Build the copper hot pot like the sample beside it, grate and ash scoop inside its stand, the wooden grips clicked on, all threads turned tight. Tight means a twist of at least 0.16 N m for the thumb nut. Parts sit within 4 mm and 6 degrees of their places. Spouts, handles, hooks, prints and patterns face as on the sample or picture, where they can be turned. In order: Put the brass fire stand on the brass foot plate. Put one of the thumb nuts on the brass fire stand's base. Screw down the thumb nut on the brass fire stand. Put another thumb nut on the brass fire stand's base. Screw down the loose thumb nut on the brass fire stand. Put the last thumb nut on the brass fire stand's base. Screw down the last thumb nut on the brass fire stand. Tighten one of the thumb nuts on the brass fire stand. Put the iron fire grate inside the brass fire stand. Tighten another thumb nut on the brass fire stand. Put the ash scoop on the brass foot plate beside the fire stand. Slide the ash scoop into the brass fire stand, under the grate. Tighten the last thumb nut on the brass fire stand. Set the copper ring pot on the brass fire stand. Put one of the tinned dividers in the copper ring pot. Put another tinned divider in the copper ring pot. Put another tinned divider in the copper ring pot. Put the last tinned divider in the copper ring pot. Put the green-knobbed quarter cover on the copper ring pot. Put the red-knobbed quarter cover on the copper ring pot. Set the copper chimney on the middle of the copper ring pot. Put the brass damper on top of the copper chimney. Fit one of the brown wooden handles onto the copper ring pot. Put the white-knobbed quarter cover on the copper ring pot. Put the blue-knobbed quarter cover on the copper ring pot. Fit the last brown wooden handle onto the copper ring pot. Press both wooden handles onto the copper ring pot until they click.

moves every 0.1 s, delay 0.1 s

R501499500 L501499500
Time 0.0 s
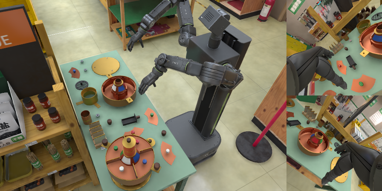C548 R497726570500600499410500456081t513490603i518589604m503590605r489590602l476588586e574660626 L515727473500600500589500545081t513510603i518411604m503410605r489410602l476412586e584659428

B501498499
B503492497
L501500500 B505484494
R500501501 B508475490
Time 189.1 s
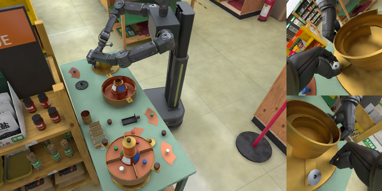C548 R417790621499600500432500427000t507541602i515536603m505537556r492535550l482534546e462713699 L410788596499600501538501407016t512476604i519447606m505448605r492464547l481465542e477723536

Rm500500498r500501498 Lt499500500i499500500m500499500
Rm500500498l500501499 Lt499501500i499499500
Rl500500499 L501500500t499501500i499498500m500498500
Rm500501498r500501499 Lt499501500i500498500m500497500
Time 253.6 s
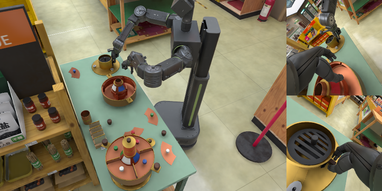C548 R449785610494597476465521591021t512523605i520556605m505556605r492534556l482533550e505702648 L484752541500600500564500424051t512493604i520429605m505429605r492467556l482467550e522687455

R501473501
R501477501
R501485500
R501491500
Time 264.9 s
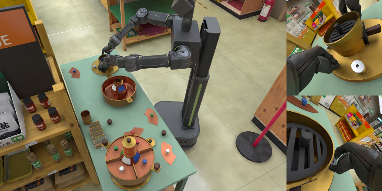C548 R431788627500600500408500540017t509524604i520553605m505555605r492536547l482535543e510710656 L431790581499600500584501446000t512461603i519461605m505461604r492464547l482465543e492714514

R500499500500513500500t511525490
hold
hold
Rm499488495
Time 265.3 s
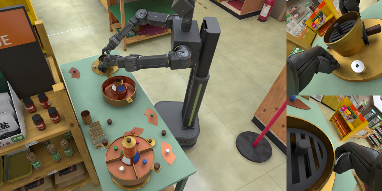C548 R431788626500600500414500552016t511525604i520552605m505555605r492536547l482535543e508711653 L431790581499600500584501446000t512461603i519461605m505461604r492464547l482465543e492714514

hold
hold
R501499501501508500500
R501499501501515500500
R501499501500521500500e492502483
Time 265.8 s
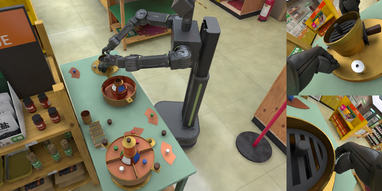C548 R431788626500600500416500555016t512525604i520552605m505556605r492536547l482535543e508711653 L431790581499600500584501446000t512461603i519461604m505461604r492464547l482465543e492714514

R501499501500522500500
R501499501500517500500
hold
hold
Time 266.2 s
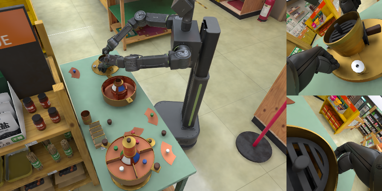C548 R431788626500600500429500571016t511526604i520552605m505556605r492536547l482535543e506712648 L431790581499600500584501446000t512461603i519461604m505461604r492464547l482465543e492714514

hold
hold
R501500500500500500500
hold
Rt510522491m499486494
hold
R501500500500500500500
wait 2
Lt503479488i498510495m498509494
Rt508516495i499494498m500490496
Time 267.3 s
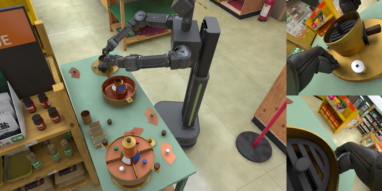C548 R431788626500600500430500571016t511526604i520552604m505556605r492536547l482535543e506712648 L431790581499600500584501446000t512461603i519461604m505461604r492464547l482465543e492714514

Rt502505499i500498499m500497499 Li499511495m498510494
Rt500499500i500501500m500501500
Rt500499500i500502500m499501500 Li501512494
Rt501499500i499502500m499501500
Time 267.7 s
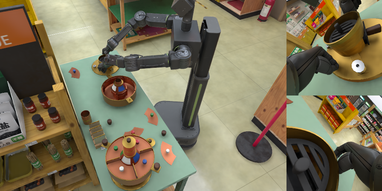C548 R431788626500600500430500571018t511524604i520553605m506557605r492536547l482535543e506712647 L431790580499600500584501446000t512463603i517459605m505462604r492464547l482465543e492714514

Rt501498500i500502500m500502500
Rt501493500i500507501m500506500r500500501l500500501 Lt504478489i497510495
Rt501493500i500508501r500499504l500499503
Ri500505500m500502500r500497504l500498505
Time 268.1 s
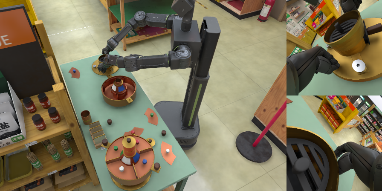C548 R431788626500600500430500572028t512519604i520558605m505562606r492536547l482535543e506712648 L431790580499600500584501446000t513461603i520462604m505461604r492464547l482465543e492714514

Ri500502500r500499504l500499503 Lt502487495i497503499m499506497
Rr499500503 Lt501489495m499505497r500500501l500500501
Rr500500503l500500501 Lt501491496i498502499m499504498
Lt502487494i498505497m499506496r500501502
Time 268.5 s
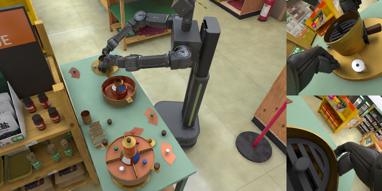C548 R431788626500600500430500572033t512516604i520562605m505563606r492535552l481533547e506712648 L431790580499600500584501446000t513461603i520461604m505461604r492464547l482465543e492714514

Rr500500502l501500501 Lt503480490i497509495m499509494r500500501
Rr500500502l501499503 Li497509496r500500499
Rl501499502 Lt504479489i497509495m499510494
Li499510495m499510494l500500499
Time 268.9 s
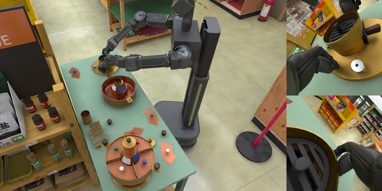C548 R431788626500600500430500572034t512516604i520562605m505563606r492534555l482533549e506712648 L432790581499600500584500446000t511460603i516462604m505460604r492464548l482465544e492714514

Lt504481490i499509495
R500498500 L501504499t503483491i497506496m499508495
R500492500500501500500 L501495498t501498499i500495501m500495501r500500501l500500501
R502483503 L501484497t501526504i504472504m501472503r500501503l501502504
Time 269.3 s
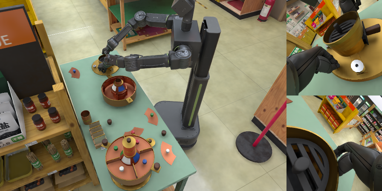C548 R431788626500600500430500572034t512516604i520562605m505563606r492534556l482532550e506712648 L432790581499600500584500446000t512459602i518462604m505460604r492464547l481465543e492714514

R508472508500498500500 L504468493t502544502i503462503m501463502r500502507
R517461516501495500500 L509454488t501543502i503464500l500501502
R528456525500490500500 L516447477500499500500i499479497m500481498l500500501
R536456534500486500500e534469554 L522446467500498500500r500500502l500500501e506459457
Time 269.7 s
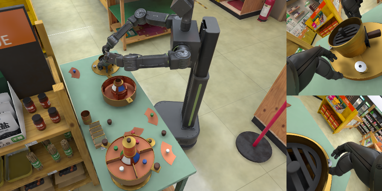C548 R434779629500600500428499570034t512516604i520562605m505563606r492534556l482532550e510705656 L433781578500600500584500446063t513499605i521423606m505424606r492466554l482467547e492706506

R541458540500484499500 L526449458500497499500e512459449
R544461543500482499500 L530453452500497499500i500499500l500500501e517462446
R545462543500482499500 L533458448500497499500l500500501e522468444
R546464544500481499500 L534462445500497499500l501500502
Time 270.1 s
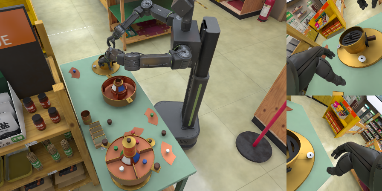C548 R446766642500600500417500556034t512516604i520562605m505563606r492534556l482532550e526696675 L440765565499600500586501449074t512504604i520417605m505417605r492466555l482467548e496693489

R545466543500482499500 L535466444500497499500
R543469542500483499500 L535468443500497499500l500500501
R539474537500485499500 L536471442500497499500
R533481531500487500500 L536474441499497499500e545491446
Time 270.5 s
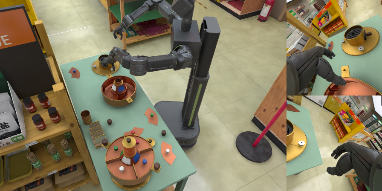C548 R459756653500600500409500541034t512516604i520562605m505563606r492534556l482532550e542695686 L449755550499600500587501451074t512504604i520417605m505417605r492466556l482467550e504688474

R525490522500490500500 L536479441499497499500e548496449
R517497515500493500500 L534486444499497499500e548502454
L530498452e543510461
R504501504 L524508462500498499500e534514471
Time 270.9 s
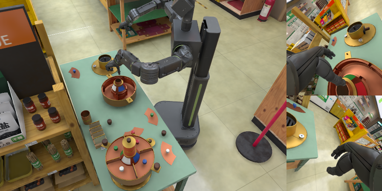C548 R468752662500600500404500529034t512516604i520562605m505563606r492534556l482532550e557698692 L460747531499600500589501454074t512504604i520417605m505417605r492466556l482467550e519686457

L516515475e521511483
L509516486e510510491
Le502505498
L502506498
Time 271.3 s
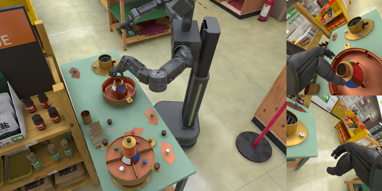C548 R469752663500600500404500528034t512516604i520562605m505563606r492534556l482532550e558699692 L466751521500600500590500456074t512504604i520417605m505417605r492466556l482467550e528690449

hold
hold
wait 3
R502499500
hold
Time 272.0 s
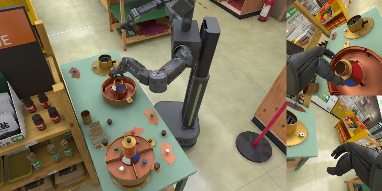C548 R469752663500600500404500528034t512516604i520562605m505563606r492534556l482532550e558699692 L466752521500600500590500456074t512504604i520417605m505417605r492466556l482467550e528691449

hold
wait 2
L501503499
L501507500
L501513500
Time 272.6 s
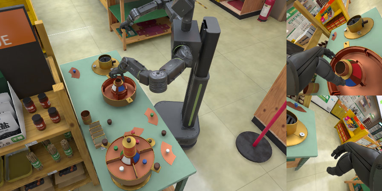C548 R469752663500600500404500528034t512516604i520562605m505563606r492534556l482532550e558699692 L466753521500600500590500456074t512504604i520417605m505417605r492466556l482467550e528691449

L502518500
L502521500
L502520500
L501517500
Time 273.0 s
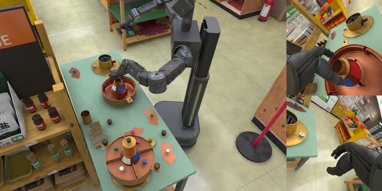C548 R469752663500600500404500528034t512516604i520562605m505563606r492534556l482532550e558699692 L466758521500600500590500456074t512504604i520417605m505417605r492466556l482467550e527693449

L501512500
hold
hold
hold
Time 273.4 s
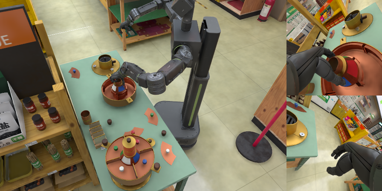C548 R469752663500600500404500528034t512516604i520562605m505563606r492534556l482532550e558699692 L466762521500600500590500456074t512504604i520417605m505417605r492466556l482467550e526695450

hold
Lt500497500i500504500m500503500
Lt500495500i500506500m500505500
Lt500495500i500506500m500505500
Lt500495500i500506500m500505500
Lt500495500i500506500m500505500
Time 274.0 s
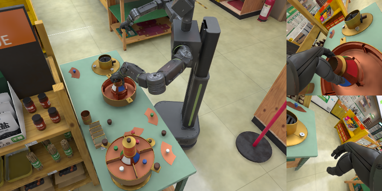C548 R469752663500600500404500528034t512516604i520562605m505563606r492534556l482532550e558699692 L466763521500600500590500456064t512499605i520424605m505422605r492466556l482467550e526695450

Lt500501500i500501500m500505500
Lt500501500m500505500
Lt501490501i499506501
Lt502470497i499516499m500512498r500500498l500500499
R501499500 Lt504454489i498524497m500521495l501500498
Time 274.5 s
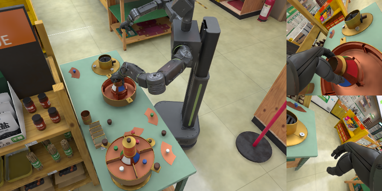C548 R469752663500600500404500528034t512516604i520562605m505563606r492534556l482532550e558699692 L466763521500600500590500456057t512496605i520426605m505427605r492466555l482467549e526695450

Lt505451485i498527496m499523494r500500497
Lt506451484i497528495m499524493l501500498
Lm499525493r500500498l500500498
Lm500525493r500500498l500500498
Lt508452484r500500498l500500498
hold
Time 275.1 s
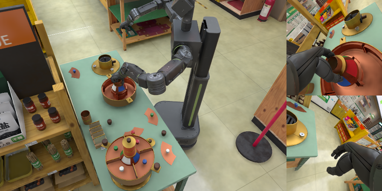C548 R469752663500600500404500528034t512516604i520562605m505563606r492534556l482532550e558699692 L466763521500600500590500456055t510494605i521427605m505428605r492467551l482467546e526695450

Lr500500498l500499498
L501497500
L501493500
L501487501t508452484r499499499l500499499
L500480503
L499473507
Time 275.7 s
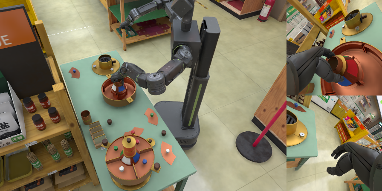C548 R469752663500600500404500528034t512516604i520562605m505563606r492534556l482532550e558699692 L466762521501600500590499456055t512495605i521427605m505429605r492466548l482465543e526695450

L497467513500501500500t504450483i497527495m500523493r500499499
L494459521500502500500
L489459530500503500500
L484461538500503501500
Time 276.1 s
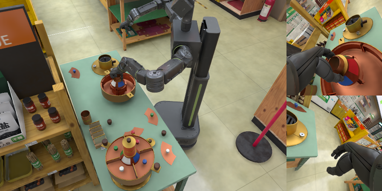C548 R469752663500600500404500528034t512516604i520562605m505563606r492534556l482532550e558699692 L465754525501600499589499455054t511495605i521427605m505430605r492465548l482465543e524692451

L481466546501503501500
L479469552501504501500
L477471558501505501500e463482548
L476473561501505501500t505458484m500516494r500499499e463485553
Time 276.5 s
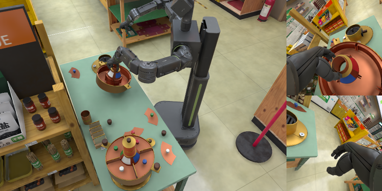C548 R469752663500600500404500528034t512516604i520562605m505563606r492534556l482532550e558699692 L458744539502600499587498452044t512487605i521428605m505435605r492465548l482465543e515686461

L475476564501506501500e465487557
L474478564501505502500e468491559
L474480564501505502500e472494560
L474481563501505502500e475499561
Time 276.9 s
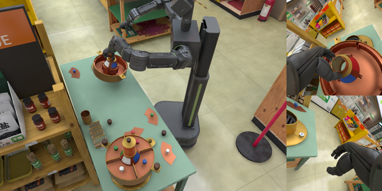C548 R469752663500600500404500528034t512516604i520562605m505563606r492534556l482532550e559699692 L449738562502600499584498446043t510487604i521428605m505435605r492464547l482465543e502681483

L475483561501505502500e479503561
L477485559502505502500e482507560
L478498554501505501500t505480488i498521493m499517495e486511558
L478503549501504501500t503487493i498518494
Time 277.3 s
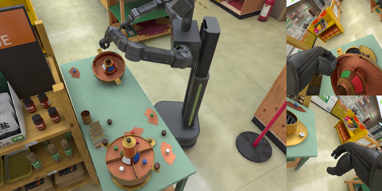C548 R469752663500600500404500528034t512516604i520562605m505563606r492534556l482532550e559699692 L442733580501600500581499441000t514453594i519449602m505449600r492464547l482465543e497681498

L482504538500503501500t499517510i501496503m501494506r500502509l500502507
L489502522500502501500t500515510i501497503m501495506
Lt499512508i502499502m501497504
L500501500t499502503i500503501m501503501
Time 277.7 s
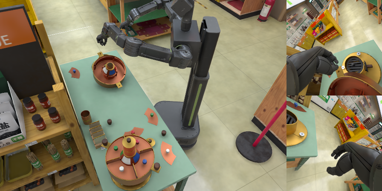C548 R469752663500600500404500528034t512516604i520562605m505563606r492534556l482532550e558699692 L436734593501600500579499439004t513465604i520449605m505450605r492466555l482467549e495684513

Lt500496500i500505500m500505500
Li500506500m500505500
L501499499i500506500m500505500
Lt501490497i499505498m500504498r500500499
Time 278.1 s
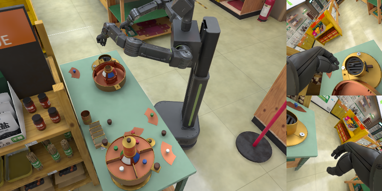C548 R469752663500600500404500528034t512516604i520562605m505563606r492534556l482532550e558699692 L436734593500600500579500438000t513464605i520454606m505455606r492466556l482467550e494685514

Lt503473486i497513493m499513492r500500498l501500498
Lt503478489i497510495m499510494r500500497
Lt502486493i497506497m500507496l501499498
Lt500499500i498501500m500502500r500500498l501500498
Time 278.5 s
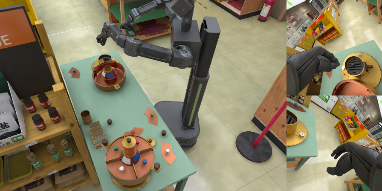C548 R469752663500600500404500528034t512516604i520562605m505563606r492534556l482532550e558699692 L436734593500600500579500438000t513457602i520458604m505458604r492466553l482467548e494684514

L501500499t500502500i500500501m500500501r500500498l500500499
L502501497t499508502i501495502m500494502l500500499
L502502494501500500500t499526503i504480502m500479503r500500501l500500501
L503504487501499500500t499542502i501466501m500463502l500500503
L505506481502499499500t500538499i500470499m499471500r500500502
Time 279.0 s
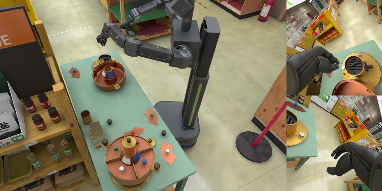C548 R469752663500600500404500528034t512516604i520562605m505563606r492534556l482532550e558699692 L436734592500600500579500438005t513467605i522448607m505450607r492466552l482467547e494685513

L506509475503498499500i498481497m500480497r500500502
L507511471503498499500i498493498
L508512468503497499500t500503500i498494498r500500502
L508512467503497499500i499495498m500499499e505502468
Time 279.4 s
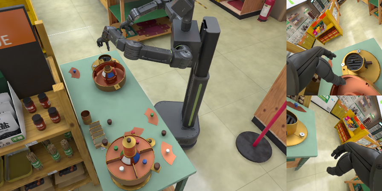C548 R469752663500600500404500528034t512516604i520562605m505563606r492534556l482532550e558699692 L438737586501600503580501440072t513504604i521421607m505418606r492466554l482467550e495685506

L508512467503497499500
L508512467504498499500
L508513467503498499500
L508513467504498499500
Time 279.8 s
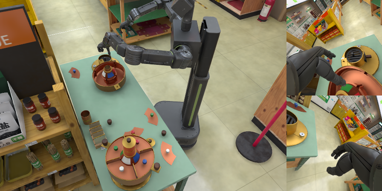C548 R469752663500600500404500528034t512516604i520562605m505563606r492534556l482532550e558699692 L440741576502600506582502443074t513505605i520420607m505417605r492466556l482467550e496686495

L508513466503497499500
L508513466503497499500
L508513467503497499500e511506472
L507512469503498499500e511507474
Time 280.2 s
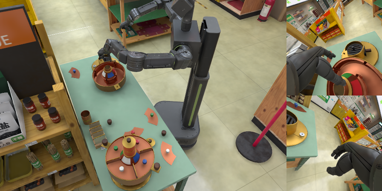C548 R469752663500600500404500528034t512516604i520562605m505563606r492534556l482532550e558699692 L442745565502599510583504445074t513505605i520420607m505417605r492466556l482467550e499689484

L507511472503498499500e510506478
L506509476503498499500e509507481
L505507481e507505486
L504505487
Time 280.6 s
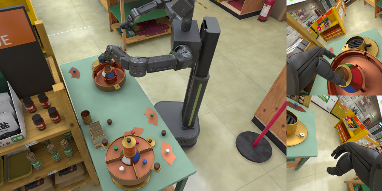C548 R469752663500600500404500528034t512516604i520562605m505563606r492534556l482532550e558699692 L443749556503599513585505447074t513505605i520420607m505417605r492466556l482467550e503691476

L503503492
L502501496
hold
hold
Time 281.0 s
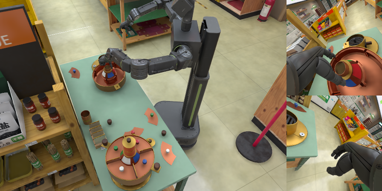C548 R469752663500600500404500528034t512516604i520562605m505563606r492534556l482532550e558699692 L444751553503599514585505448074t513505605i520420607m505417605r492466556l482467550e504691473

L501502500
L501506500
L501513502
L502518502
L502521503
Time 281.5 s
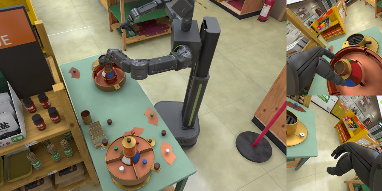C548 R469752663500600500404500528034t512516604i520562605m505563606r492534556l482532550e558699692 L444753553503599514585505448074t513505605i520420607m505417605r492466556l482467550e504692473

L502521502
L501516502
L501512501
hold
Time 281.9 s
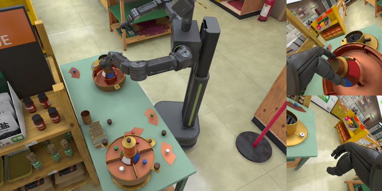C548 R469752663500600500404500528034t512516604i520562605m505563606r492534556l482532550e558699692 L444759554503599514585505448074t513505605i520420607m505417605r492466556l482467550e502696475

hold
hold
hold
Lt500498500m500504501
Lt500496500i500498499m500506501
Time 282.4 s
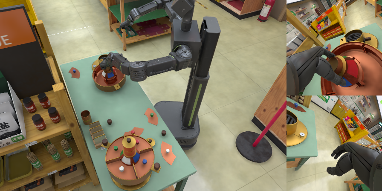C548 R469752663500600500404500528034t512516604i520562605m505563606r492534556l482532550e558699692 L444761554503599514585505448074t513505605i520420607m505417605r492466556l482467550e502697475

Li500498498m500505500
Lt500496500m500504500
Lt500496500m500505500
Li501497498m500505500
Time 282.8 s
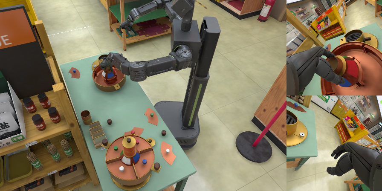C548 R469752663500600500404500528034t512516604i520562605m505563606r492534556l482532550e558699692 L444761554503599514585505448065t513500605i519421607m505424605r492466556l482467550e502697475

Lt500502500i501492498m500505500
Lt500492500i500496499
Lt501471498i499508502m500512498r500500498l500500499
Lt503454490i499521503m500519495l500500498
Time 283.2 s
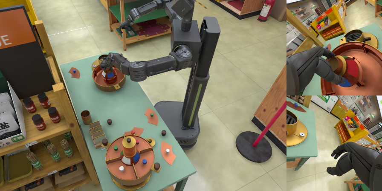C548 R469752663500600500404500528034t512516604i520562605m505563606r492534556l482532550e558699692 L444761554503599514585505448060t512496605i519419607m505427606r492466555l482467549e502697475

Lt505452486i499522501m500524493r500500497
Lt506453485i499521500m500526492l501500498
L501498500500499499500m500527492r500500498l501500498
Li498520499r500500498
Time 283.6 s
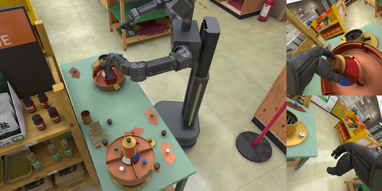C548 R469752663500600500404500528034t512516604i520562605m505563606r492534556l482532550e558699692 L444761554503599514585505448055t511493605i521424607m505427605r492466552l482467547e502697475

Lt507453484r500500498l500500498
L501498501500500500500
Lt508453484i497518500r500500498l500500498
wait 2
L501495501r500499499l500499499
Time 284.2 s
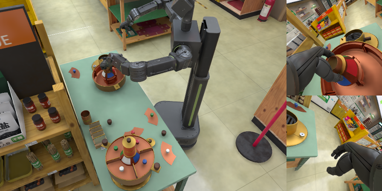C548 R469752663500600500404500528034t512516604i520562605m505563606r492534556l482532550e558699692 L444761554503599515585505448055t511493605i520424607m506427605r492467549l482467544e502697475

L501491501
L501484501498500500500
L501476501495500501500t508454484r499499499l500499499e500482505
L502467501493500502500
L503463501492499503500t503454484i498521500m499526492
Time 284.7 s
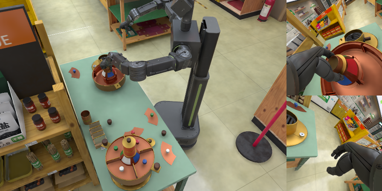C548 R469752663500600500404500528034t512516604i520562605m505563606r492534556l482532550e559699693 L444758554504599511585503448055t515493605i520423607m505427606r492465548l482465543e502693476

L503460501492500502500
L502464501493500502500t501454484r500499499
L501471501495500501500
L502480501496500501500
